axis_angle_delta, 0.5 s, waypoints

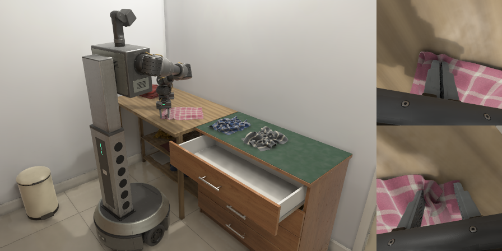R 413 32 796, 2 -2 -100, -69 73 -3, 46. L 564 152 800, 0 0 -100, 68 -73 0, 2. Base. Camera -1018 -1521 1670, 67 61 -41, 67 -74 -2

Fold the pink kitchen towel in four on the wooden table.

right position: 0.0 0.1 -0.4
left position: 0.0 0.0 -0.1; gripper: 0.3
